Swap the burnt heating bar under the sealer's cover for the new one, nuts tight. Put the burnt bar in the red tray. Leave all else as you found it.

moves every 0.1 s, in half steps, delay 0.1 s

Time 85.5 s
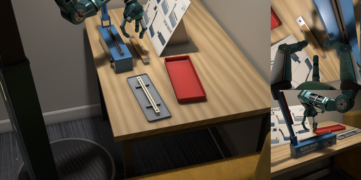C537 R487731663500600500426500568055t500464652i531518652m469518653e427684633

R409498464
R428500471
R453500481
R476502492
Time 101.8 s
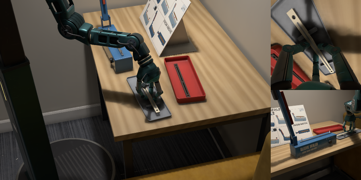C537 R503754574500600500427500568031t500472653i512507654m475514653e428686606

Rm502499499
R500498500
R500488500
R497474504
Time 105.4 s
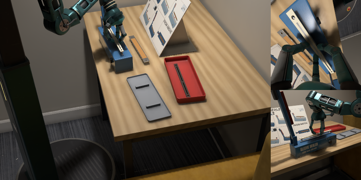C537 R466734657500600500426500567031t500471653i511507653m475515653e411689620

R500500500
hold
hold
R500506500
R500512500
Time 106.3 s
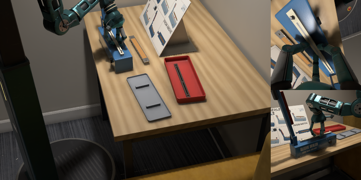C537 R467738657500600500426500567031t500471653i512507653m475515653e411689619

hold
Rt500501500i499500500m501499500
Rt500501500m501500500
Rt500499500i501500500m499501500
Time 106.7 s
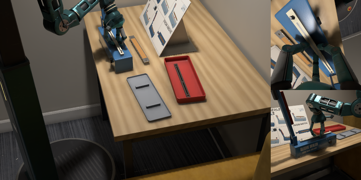C537 R467738657500600500426500567032t500471653i513507653m475515653e411689619

Rt500498500i500500499m498501500
Rt500496500i501501499m497502500
Rt500496500i502501499m497502500
Rt500491500i511506499m492505500
Ri516509500m492505500
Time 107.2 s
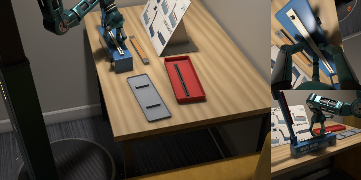C537 R467738657500600500426500567038t500467653i515508653m472516653e411689619

Rt500496500i515509500m495503500
R500500500t500501499m499500499
R500496500t500504500i504502500m503498500
R500490500t500503500m504498500
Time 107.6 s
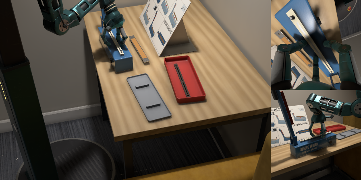C537 R466738657500600500426500567058t500462653i530517653m466520652e411689619

R500482500t500502500
R500476500
R513472503
R537466511
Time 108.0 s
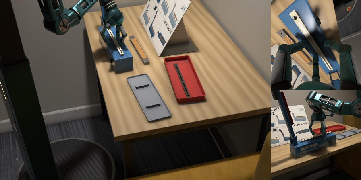C537 R467734657500600500426500567054t500465653i530518653m469518653e411689620

R565470519
R590482525
R603502528
R605516528
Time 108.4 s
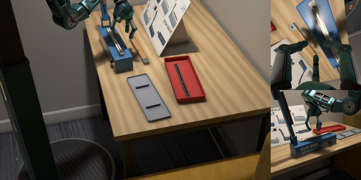C537 R481729661499600500426499567054t500465653i530518653m469518653e420687627

R586542525
R554570516501502497500
R523582506
R507570501
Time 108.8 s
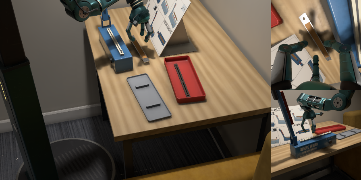C537 R496739665499600500426499568054t500465653i530518653m469518653e432682635

R500544500
R498520501
hold
hold
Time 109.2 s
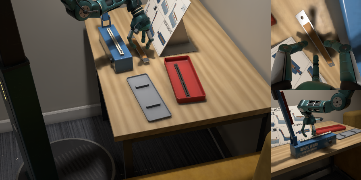C537 R497747665500600500427500568054t500465653i530518653m469518653e433682635

hold
R497510504
R497518508
R497522508
R500520504
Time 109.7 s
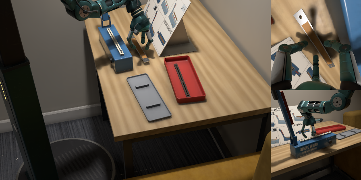C537 R496749666500600500426500568054t500465653i530518653m469518653e433682636

R500522500
R500522500
R496516497
R494508496
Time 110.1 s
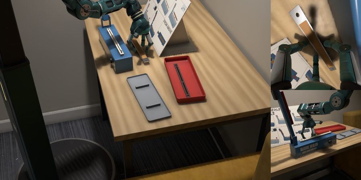C537 R496753666500600500427500568054t500465653i530518653m469518653e434681637

hold
R497500499
hold
hold
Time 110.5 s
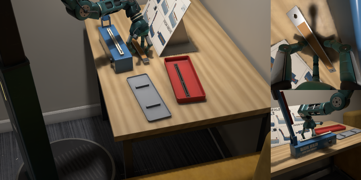C537 R495754666500600500427500568054t500465653i530518653m469518653e433682636

Ri492495500
Ri491495501
Ri491495501
Ri492495500
hold
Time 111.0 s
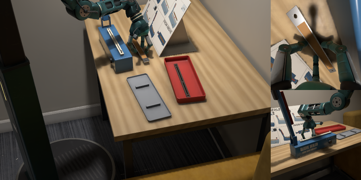C537 R495754666500600500427500568048t500465653i523513654m469518653e433682636

Ri491495498
Ri488493496
Ri486492494
Ri485491493
hold
Ri485491492m502499499
Rt500502499
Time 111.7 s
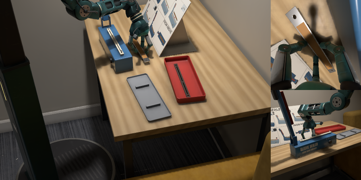C537 R495754666500600500427500568046t500464653i519511654m468518653e433682636

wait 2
R500488500
R498474501
R498452501
R497434499
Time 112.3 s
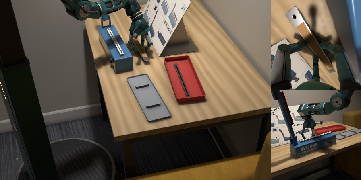C537 R495752666500600500427500568046t500464652i519511653m468518652e432682636

R491416495
R479410493
R455420486
R431438478
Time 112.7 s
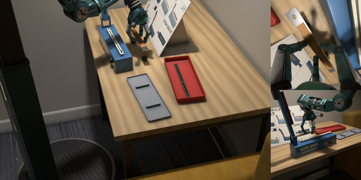C537 R493736665501600501427500568046t500464652i519511653m468518652e430683634

R415460473
R407478470498498501500
R413494472
R425506474
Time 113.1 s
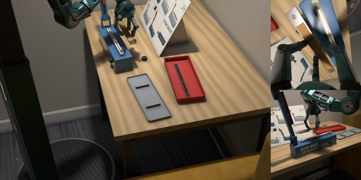C537 R478727660501600501426500567046t500464652i519511653m468518652e419687627

R454520484
R482530495
R498524501
R501510502501500502500
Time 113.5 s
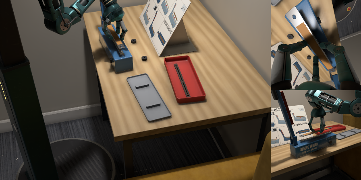C537 R467730657501600500426500567046t500464652i519511653m468518652e412689621

hold
hold
R501504497
R501508497
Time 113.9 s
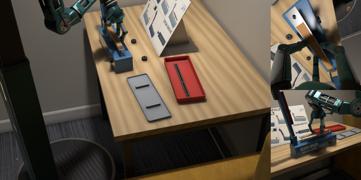C537 R467731657500600500426500567046t500464652i519511653m468518652e412689620

R502510499
R500510500
R500510500
R499508498
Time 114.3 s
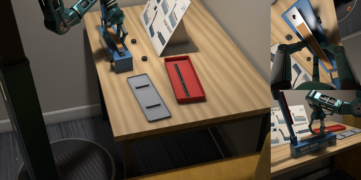C537 R467733657500600500426500567046t500464652i519511653m468518652e411689620

R500504500
R500502500
hold
hold
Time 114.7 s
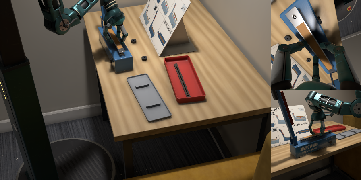C537 R467734657500600500426500567046t500464652i519511653m468518652e411689620

R500504500
R500508500
R500508500
R499506498
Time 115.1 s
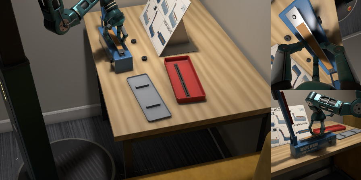C537 R467735657500600500426500567046t500464652i519511653m468518652e411689620

R499504498
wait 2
R500500500
Ri499499499
Rt500501500i499500500m501500500
Rt500499500i499500500m499500500
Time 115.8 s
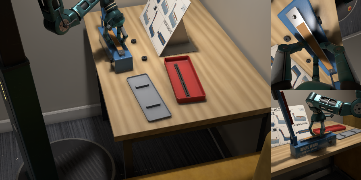C537 R467736657500600500426500567047t500464652i520511654m468518652e411689620

Rt500498500i500500499m498501500
Rt500497500i500500499m497502500
hold
Rt500498500
R500492500t500499500
R500484500m501500500
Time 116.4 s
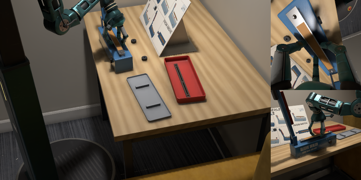C537 R467736657500600500426500567052t500461652i521512653m466520652e411689620

R500478500m502499500
R501476502500498500500t500502500i503501500m503498500
R504470509500490500500t500503500i507504499m503498500
R511466519500482500500t500504500i510506499
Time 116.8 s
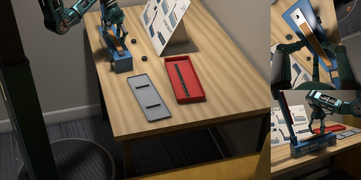C537 R467732657500600500425500566051t500461652i522513653m467519652e411689620

R516476528500472500500
R519488535501464502500i505503500
R520496537503460501500
R522498536503462501500
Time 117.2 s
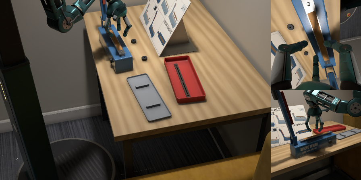C537 R471727663499600501413499549054t500465652i531518652m469518652e414689623

R521502534503462501500
R520504537503462501500
R520508537504462498500
R520514537504462498500
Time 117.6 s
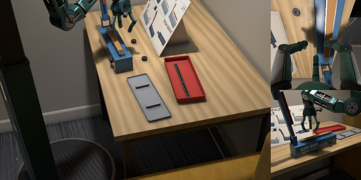C537 R475728670498600502403498524054t500465652i531518652m469518652e417688626

R520522537503462501500
R520528537503462501500
R520536537504462498500
R520540537504462498500
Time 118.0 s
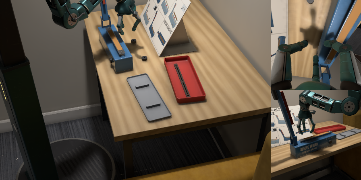C537 R479733678497600502400497496054t500465652i531518652m469518652e419687628

R520544537504462500500
R522546536504462500500
R521546534504462498500
R519542533504464498500
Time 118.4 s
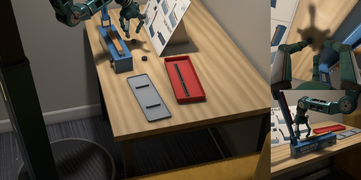C537 R484742686496600504405498469054t500465652i531518652m469518652e422686631

R516534528504472498500
R511524519504480498500
R504512509
R501504502502496499500
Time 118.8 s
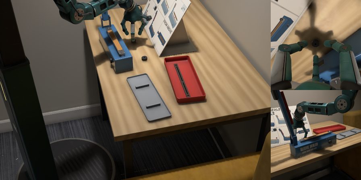C537 R487748691496600504412499452054t500465652i531518652m469518652e426684633

hold
hold
R500512500t500502500i498499500m502499500
R501522502t500503499i496498499m504498499
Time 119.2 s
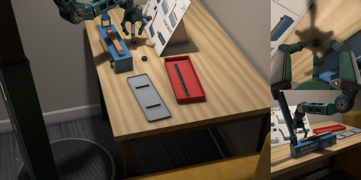C537 R487748691497600505412500452054t500465652i531518652m469518652e426684633

R501528502t500512497i485491495m515491495
R500526500t500502500i498499500m503499500
R500522500t500509498i489494497m511494497
R500518500t500496502i506503503m495503503
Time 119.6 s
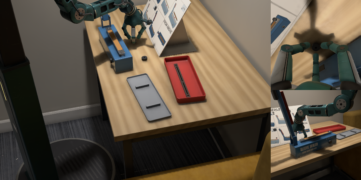C537 R487754691496600505412499452037t500472651i523513651m477513650e427684634

hold
hold
hold
hold
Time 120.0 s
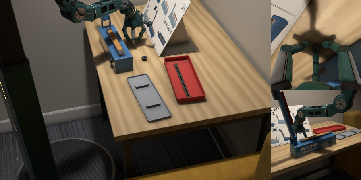C537 R487756691497600505412499452045t500469653i527515653m474515653e427684634

Rt500503500i497498500m503498500
Rt500505500i495497500m505497500
Rt500505500
Rt500505500i495497500m505497500
Rt500505500i495497500m505497500
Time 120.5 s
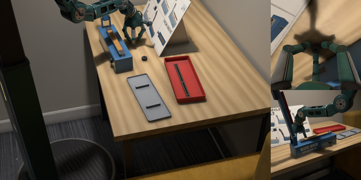C537 R487756691497600505412499452036t500474653i523513653m478513653e427684634

Rt500505500i495497500m505497500
Rt500505500i495497500m505497500
Rt500505500i495497500m505497500
Rt500501500i498499499m502499499
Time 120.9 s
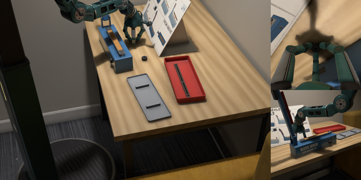C537 R487756691497600505412499452025t500479653i518510653m482510653e427684634

Rt500504498i493496496m507496496
Rt500509496i488493493m512493493
Rt500512494i485491492m515492492
Rt500511495
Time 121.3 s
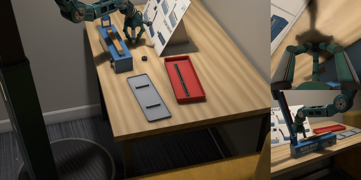C537 R487756691497600505412499452022t500480653i517510652m484509652e427684634

R500490500i486492493
R498476501
R488452499501498502500
R474430497499494503500
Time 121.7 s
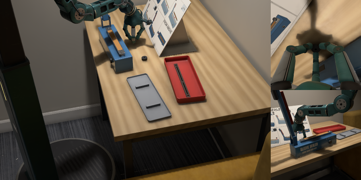C537 R487753691497600505412500452022t500480652i517510652m484509652e427684634

R454414496500490500500
R438408497500486500500
R424414495498484501500
R418420496499482503500
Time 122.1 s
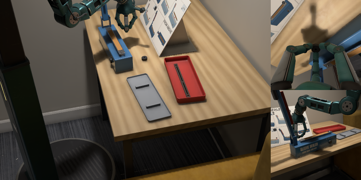C537 R477735690496600505416500445022t500480652i517510652m484509652e421686630

R411444495499480503500
R411470495499480503500
R436504496
R470526497499494503500
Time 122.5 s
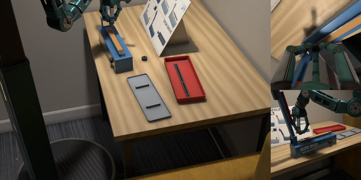C537 R459725689496600504424499435022t500480652i517510652m484509652e413688624

R493526499
hold
hold
hold
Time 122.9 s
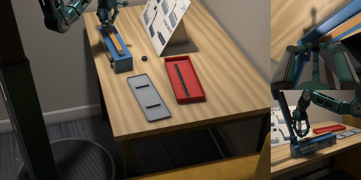C537 R457729689494600504425498434022t500480652i517510652m484509652e411689622

R498504501
R496508500
R497512499499500498500
R500510500
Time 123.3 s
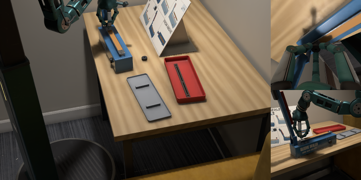C537 R457730689494600504425498434022t500480652i517510652m484509652e411689622

R500508500
R500506500
R500504500
R500502500
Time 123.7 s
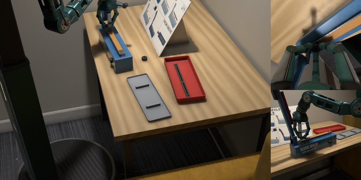C537 R457732689495600504425499434022t500480652i517510652m484509652e411689622

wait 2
Rt500505498i493496497m507496497
Rt500499500i499500500m501500500
Ri501500500m499500500
Rt500498500i501501500m499501500
Rt500498500i502501500m498501500
Rt500497500i502501500m498501500
Rt500492500i508504500m492505500
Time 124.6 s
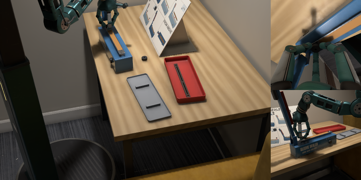C537 R457732689495600504425499434027t500478652i518511653m482511653e411689622

Rt500487500i511507500m488507500
Rt500490500
Rt500494500
hold
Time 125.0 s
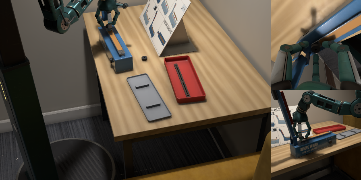C537 R457732689495600504425499434049t500466652i528516653m472516653e411689622

hold
hold
R503496501
hold
R503494501
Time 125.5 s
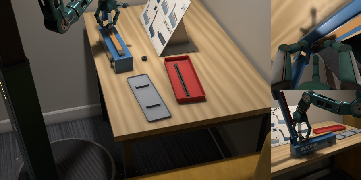C537 R457732689495600504425499434054t500465652i530517653m469518653e411689622

hold
hold
hold
R487498497
R475498494502500499500
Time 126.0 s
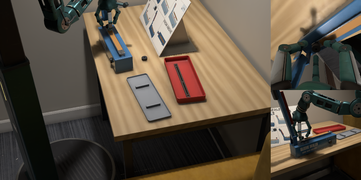C537 R457731689495600504425499434054t500465652i530517653m469518653e411689622

R471500487
R477502480
R491502478
R505502478
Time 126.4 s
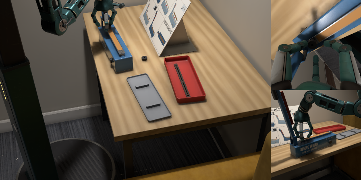C537 R452731687496600505425500434055t500463653i530517653m469518653e408689618

R510502475t500505499
R506502471t500507499
R498502470t500508499
R495502471t500509498
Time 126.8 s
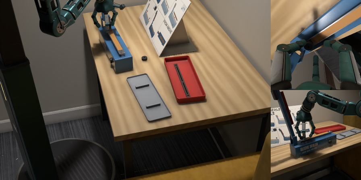C537 R454731683496600505425500434057t500459653i530517653m469518653e407689616

R501502479t500510498
R513500491t500509498
R523496515t500503500
R520496537t500497501
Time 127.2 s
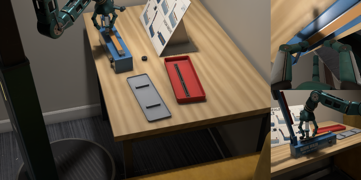C537 R455731679496600505425500434051t500469652i530517653m469518653e406690614

R500500549t500495501
R477502545
R469502519
R474502493
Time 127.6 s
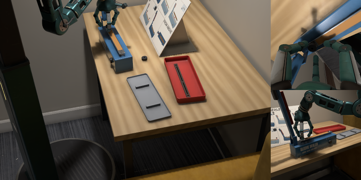C537 R455731687495600504425499434053t500466652i530517653m469518653e409689619

R491502478
R506502475
R511504472
R506504471t500506499
